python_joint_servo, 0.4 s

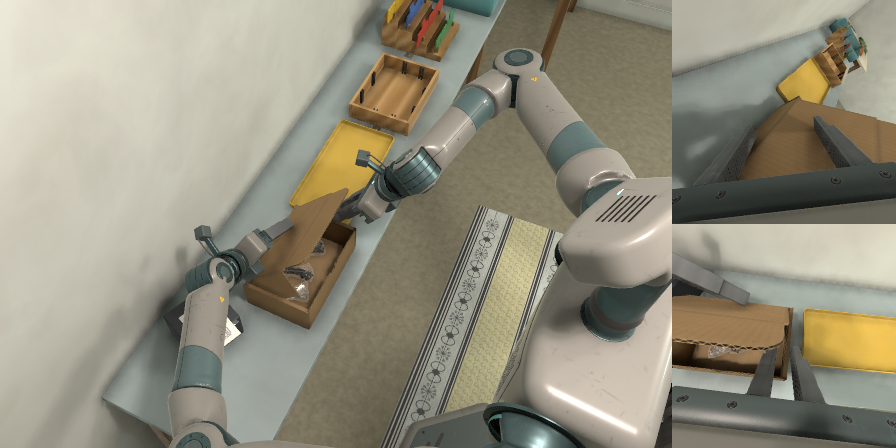R joints 76 54 -87 137 -137 83 82, 571 -226 142, 58 5 -81, 5 -100 -3, 22. L joints 71 22 -85 81 -71 39 15, 678 -109 106, 6 -82 -57, -44 -54 72, 93. Torso joints 701. Camera 177 488 1242, 29 -50 -82, -87 -49 0
right.servo_j([1.319, 0.944, -1.514, 2.387, -2.397, 1.448, 1.432])
right.gripper.move(0.022)
left.servo_j([1.238, 0.389, -1.478, 1.411, -1.231, 0.686, 0.265])
left.gripper.move(0.093)
torso.move(0.701)

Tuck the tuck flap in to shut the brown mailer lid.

right.servo_j([1.345, 1.173, -1.424, 2.376, -2.110, 1.253, 1.279])
left.servo_j([1.239, 0.388, -1.479, 1.411, -1.232, 0.687, 0.265])
